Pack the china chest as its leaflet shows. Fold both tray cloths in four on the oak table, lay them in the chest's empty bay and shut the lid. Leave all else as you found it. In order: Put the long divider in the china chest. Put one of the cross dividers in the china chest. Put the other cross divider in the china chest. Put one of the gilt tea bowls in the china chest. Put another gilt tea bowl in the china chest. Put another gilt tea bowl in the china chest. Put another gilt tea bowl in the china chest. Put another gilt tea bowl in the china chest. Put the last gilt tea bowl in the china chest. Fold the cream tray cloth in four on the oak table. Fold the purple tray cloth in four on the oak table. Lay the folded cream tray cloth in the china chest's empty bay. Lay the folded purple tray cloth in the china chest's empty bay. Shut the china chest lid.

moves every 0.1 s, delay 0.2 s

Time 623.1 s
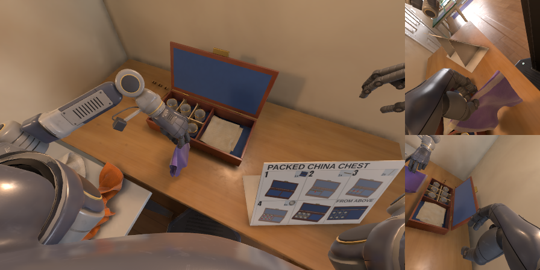C560 R606570314482597518430474567042t515518625i524575625m506575625r490540566l479539560e620592254 L480621313500600500409500542000t516457622i524441626m504444625r490457556l478458551e393582289 E509559

L514485504500503500500
L516483504500503500500
L518481505501502500500
L519482505501502500500
L520485506500503500500e517486521
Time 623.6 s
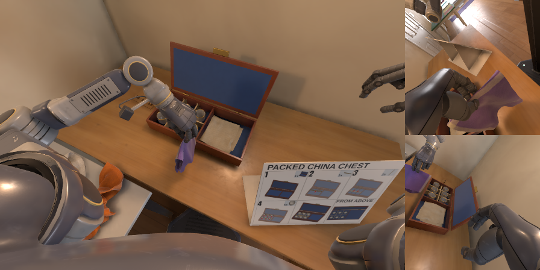C560 R606571314482597518430474567042t515518625i524575625m506575625r490540566l479539560e620592254 L487614315500600500411500545000t516457622i524441626m504444625r490457556l478458551e398579298 E509559

L521488508500503500500
L521490509500502500500
L522493509500502500500
L523495510500502499500
L523497511500502499500
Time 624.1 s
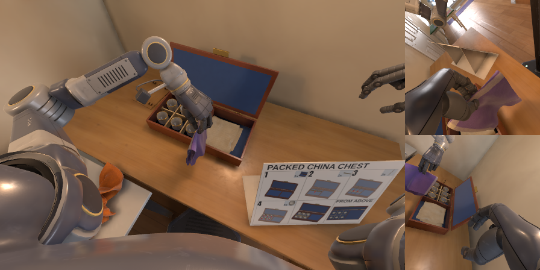C560 R606571314482597518430474567042t515518625i524575625m506575625r490540566l479539560e619592253 L499607320500600500413500549000t517457622i524441626m504444625r490457556l478458551e408572309 E509559

L523497511501502500500
L523498511501502500500e525491514
L523498511500502500500
L523498511500502500500
L524497511501502499500
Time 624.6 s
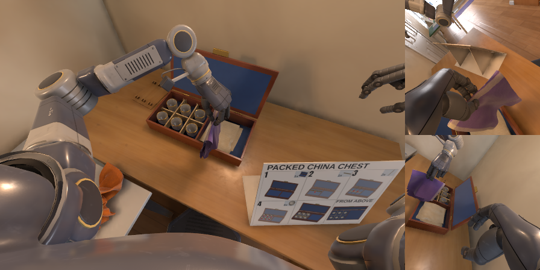C560 R606571314482597518430474567042t515518625i524575625m506575625r490540566l479539560e619592253 L512605326500600500415500553000t517457622i524441626m504444625r490457556l478458551e422569317 E509559

L523498511501502499500
L522498511500502500500
L522499511500502500500
L521500510e525493505
L519501509501501499500
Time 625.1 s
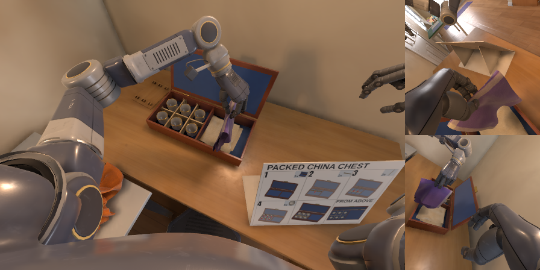C560 R606571314482597518430474567042t515518625i524575625m506575625r490540566l479539560e619592253 L526604333500600500417500556000t517457622i524441626m504444625r490457556l478458551e437567323 E509559

L518502508501502499500
L517503507
L516504507500501500500
L515504506500501500500
L513503504
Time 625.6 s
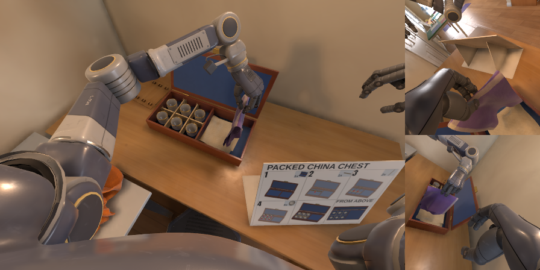C560 R606571314482597518430474567042t515518625i524575625m506575625r490540566l479539560e619592253 L537605339500600500419500559000t517457622i524441626m504444625r490457556l478458551e450565324 E509559

L509503503501501500500
L507502503
L504501502
L502500500500501499500
L501500500
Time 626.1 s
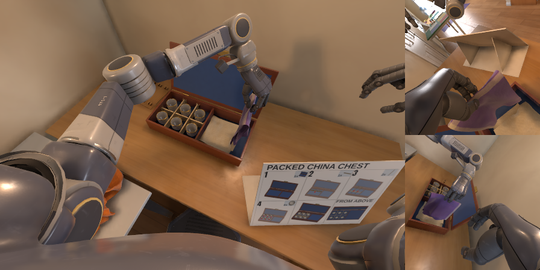C560 R606571314482597518430474567042t515518625i524575625m506575625r490540566l479539560e619592253 L544607342500600500420500560000t517457622i524441626m504444625r490457556l478458551e459565324 E509559

L500500499500500500500
hold
hold
hold
L498499499
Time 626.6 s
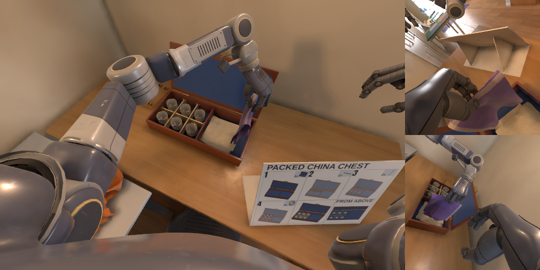C560 R606571314482597518430474567042t515518625i524575625m506575625r490540566l479539560e619592253 L546608342500600500420500561000t517457622i524441626m504444625r490457556l478458551e461565324 E509559

hold
L497499499
hold
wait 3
L499501499
L499504499
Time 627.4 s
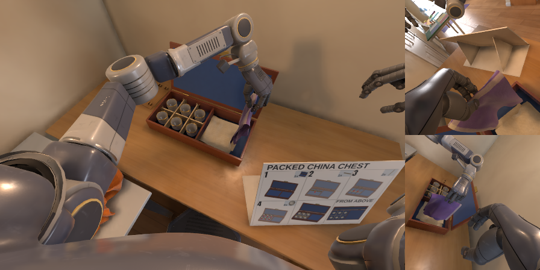C560 R606571314481597518430474567042t515518625i524575625m506575625r490540566l479539560e619592253 L545607342500600500420500561000t517457622i524441626m504444625r490457556l478458551e460565324 E509559

L499508498
L498512498
L498514499e500505499
L498514500e501505499
L499514500e503506499
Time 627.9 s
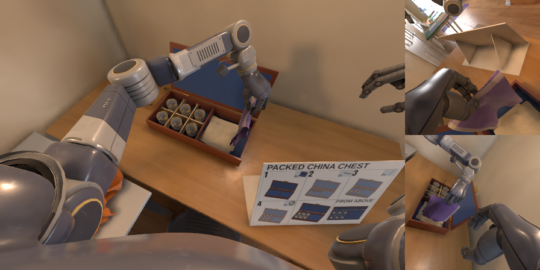C560 R606571314481597518430474567042t515518625i524575625m506575625r490540566l479539560e619592253 L545612342500600500420500561000t517457622i524441626m504444625r490457556l478458551e460568324 E509559

L499514498e502506499
L501513497
L504512497
L506511496500500499500
L507510495
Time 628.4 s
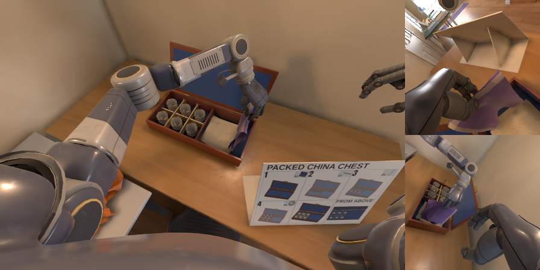C560 R606571314482597518430474567042t515518625i524575625m506575625r490540566l479539560e619592253 L546620342500600500420500561000t517457622i524441626m504444625r490457556l478458551e460571323 E509559

L507510495499500499500
L505510496
L500510499500500499500
L495511501500500498500
L492512502499500498500
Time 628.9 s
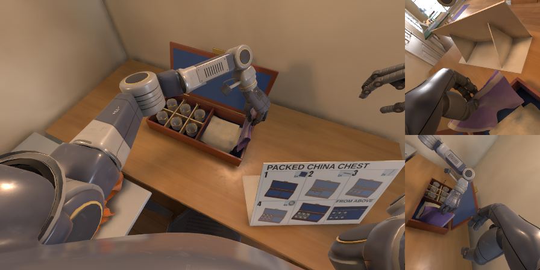C560 R606571314481597518430474567042t515518625i524575625m506575625r490540566l479539560e619592253 L550627340501600499421502561000t517457622i524441626m504444625r490457556l478458551e464575322 E509559

L491512502
L491512502499500499500
L491512503
L490512503499500499500
L489511503e496503499
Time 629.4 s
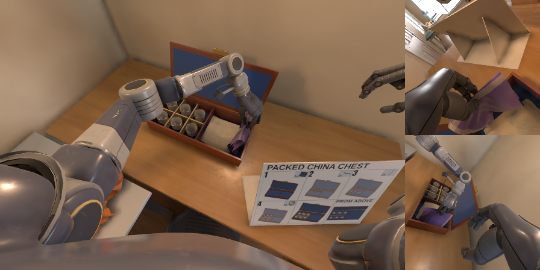C560 R606571314482597518430474567042t515518625i524575625m506575625r490540566l479539560e619592253 L546634342504600497421505561000t517457622i524441626m504444625r490457556l478458551e461579321 E509559

L489509503500500499500
L490509503500500499500
L493507501
L495503501
L497501500
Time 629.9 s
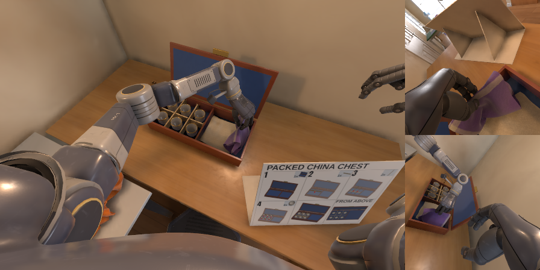C560 R606571314482597518430474567042t515518625i524575625m506575625r490540566l479539560e619593253 L541640344505600496421506560000t517457622i524441626m504444625r490457556l478458551e458582320 E509559

hold
hold
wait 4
L500499499
hold
L499499499
